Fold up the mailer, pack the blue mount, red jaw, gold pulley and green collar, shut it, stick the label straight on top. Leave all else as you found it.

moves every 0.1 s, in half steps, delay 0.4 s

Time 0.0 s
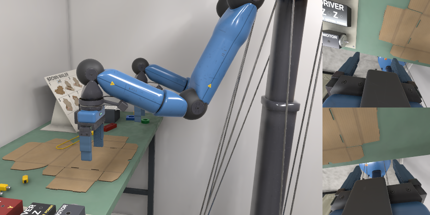C514 R479590568500600500511500599094e554555585 L454583449500600500510500599094e527549471

hold
R500494500 L500494500
R500480500e500482500 L500480500e500482500
R500462500e500464500 L500462500e500464500
R500454500e500456500 L500454500e500456500
R502456501e500458500 L502456501e500458500
R502464501e502460501 L502462501e502460501
R500478500e502472501 L500478500e502472501
R500494500
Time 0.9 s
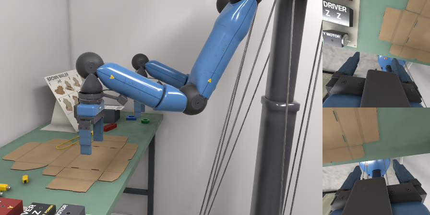C514 R479585568500600500511500599094e554551585 L454577449500600500510500599094e527545471

hold
L500500500
hold
hold
B502503500
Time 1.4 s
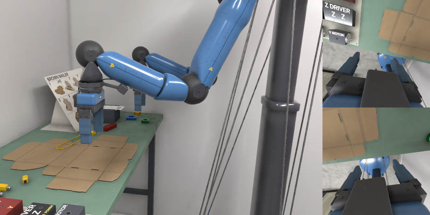C514 R479578568500600500511500599094e554543585 L454570449500600500510500599094e527537471

B507512498
B513525496
B520537495
B525545495
B528550494
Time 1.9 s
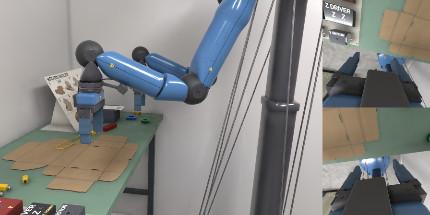C514 R479578568500600500511500599094e554543584 L454570448500600500510500599094e526537470

B529553493
B528552492
B526548493
B522540494
B518532496
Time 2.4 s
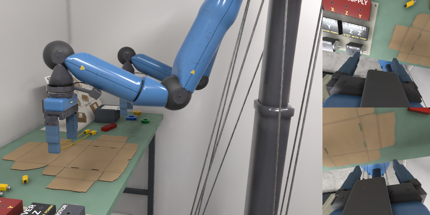C514 R464578548500600500513500599094e542543566 L437571429500600500512500599094e512537453

B512521497
B505510499
hold
hold
hold
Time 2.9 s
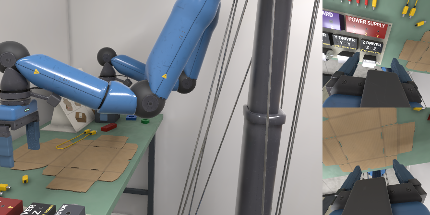C514 R450578529500600500515500599094e526543544 L419571411500600500515500599094e494537432

hold
hold
hold
hold
hold
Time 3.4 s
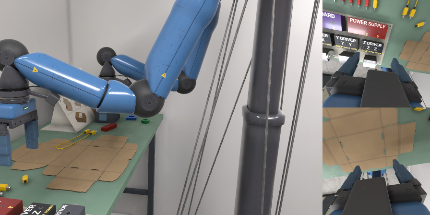C514 R450578530500600500515500599094e525543542 L420570412500600500515500599094e492537430

hold
R495512503497462503500 L496512544502500500460
R488528499494426507500 L488532586502500500460
R484534498494414509500 L484540601502500499460
R484532498494412509500 L485538599504500499500
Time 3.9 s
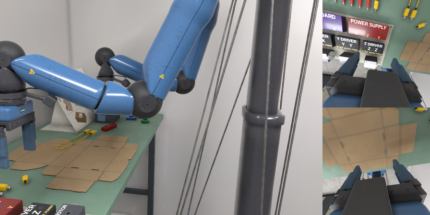C514 R449578529500600500515500599094e525543542 L419571410500600500515500599094e492537429

R484532498492410508500 L485536599506500499460
R486532499492412508500 L487536598504500501460
R488530497493412511500 L487536598504500501468
R490532498493414511500 L487536600506500499500
R491542496494424509500 L485536599
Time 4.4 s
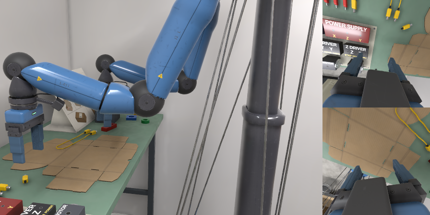C514 R446586529496600493448504585094e526543543 L416579433501600503515497599069e493538436

R489552493496440507500 L485536597504500501500
R493570488497466503500 L485538597504500501500
R495584485 L485544589504500501500
R499572487 L490566561504500501500
R500550490501500502500 L497582530
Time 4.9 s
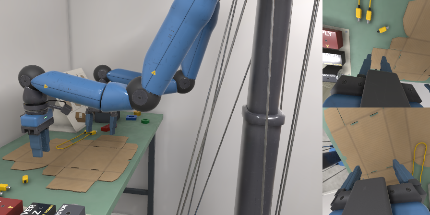C514 R443597528497599483403501524094e524543544 L412589461501600506515494599030e491537444

R499536494 L500556508502500500500
R499532498 L500518500
R500524500
hold
hold
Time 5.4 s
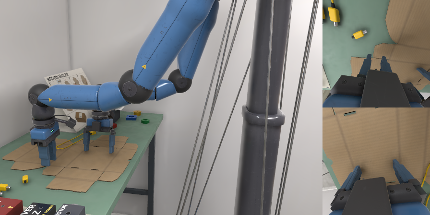C514 R441615525497598483401500514094e521542543 L410607478502600508515492599030e485533451

hold
hold
hold
L494502501
L490502500
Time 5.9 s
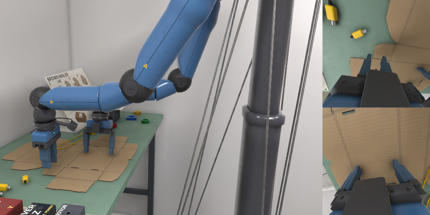C514 R441615525497599483401500514094e520542543 L410607478501600509515491599030e485533452

hold
L494504501
hold
hold
L497532505
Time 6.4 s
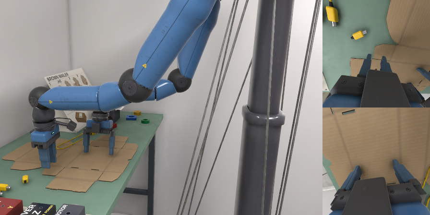C514 R441615525497599484401500514094e520542543 L410607477501600509515491599030e484532452

L500558508
L498548508
L496524507
L496510507
L498504510
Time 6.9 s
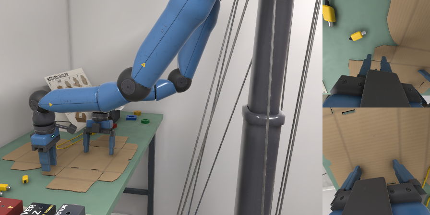C514 R441615525497599484401500514094e520542543 L410612478501600509515491599030e483532452

L497504514
L497502514
L497494512
L497484512
L497476514
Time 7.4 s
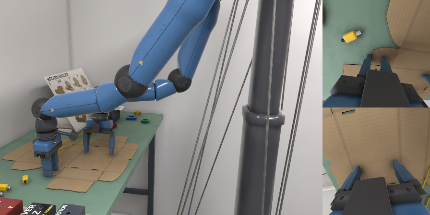C514 R441615525497599484401500514094e520542543 L410616480501600508515492599030e481530453

L498472518
L501466523503500503500
L501462529503500505500
L503464540503500503500
L503470546
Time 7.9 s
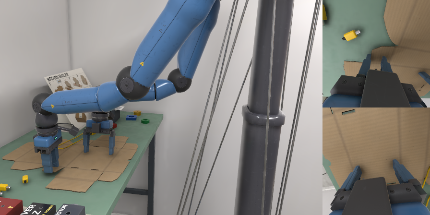C514 R441615525497599484401500515094e520542543 L410611481501600507515492599032e482531454

L504480552
L505488557504500499500
L505496559513500499500
L505504559521500497500
R502524500498500500500 L504516554528500496500
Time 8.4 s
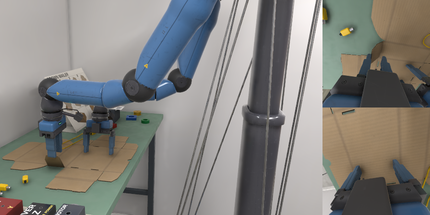C514 R441615525497599484401500515094e520542543 L412601489498600508515492599031e486533455

L503526550530500495500
L501536539531502491500
L499542531531502489500
L497544520522502493500
L498546510509500496500
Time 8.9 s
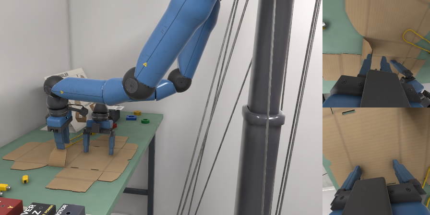C514 R441615525497599483401500515094e520542543 L414600504499597524515476596029e486532458

L497530503502500499500
L496512501
hold
hold
hold
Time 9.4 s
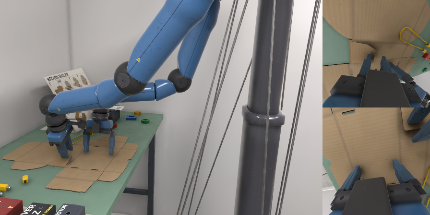C514 R441615525497599483401500515094e520542543 L415611510506591541514458590030e480528459

L496504501
L496506501
hold
hold
L494488482492498506500
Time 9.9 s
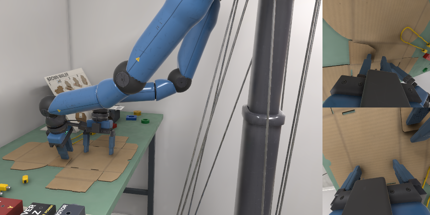C514 R441615525497599483401500515094e520542543 L415611510506591542514458590030e480528459

L491470461483496512500
L490454446473496510500
L489444436466498506500
L487444423466500504500
L494452410471500501500
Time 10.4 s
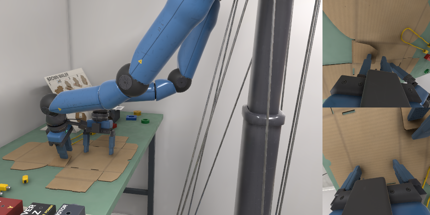C514 R441615525497599483401500515094e520542543 L414609507502593538514462591030e482530458

L516474405482500498500
L537492406493500496500
L549504407497500495500
L551508407497502495500
L550512409497502495500
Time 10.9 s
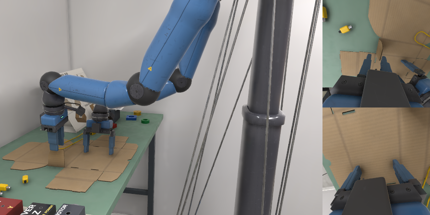C514 R441615525497599483401500515094e520542543 L414595487496599512515488598030e490535454

L548520417497500495500
L532552442497500495500
L514582468
L502588490
L500576502
